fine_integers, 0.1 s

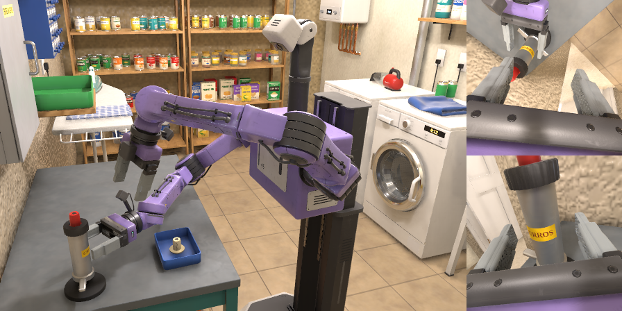R 695 79 121, 88 47 -1, 47 -88 0, 80. L 578 119 289, 31 -8 -95, -41 89 -21, 80. Base. Camera 679 1002 720, -36 -85 -38, -92 38 1
69461,7938,12124,-19597,-4874,-19361,8017,57809,11919,28855,-6407,27675,-2196,8047,0,0,0

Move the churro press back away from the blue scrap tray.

65176,5642,14072,-20738,-5231,-18327,8017,57776,11895,28864,-6405,27669,-2185,8047,4,-2,-2
